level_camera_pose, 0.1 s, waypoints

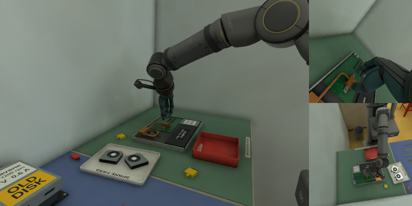R 46 226 679, 0 100 0, 41 0 91, 27, tips 12 20 105, 18 59 105, 4 59 106. Base. Camera 284, 1 26 97, 100 -2 0
R512557420500600500541500591027t500500500i500500500m500500500 B500500500

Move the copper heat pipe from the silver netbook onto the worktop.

R512559420500600500542500591026i500501500 B500500499
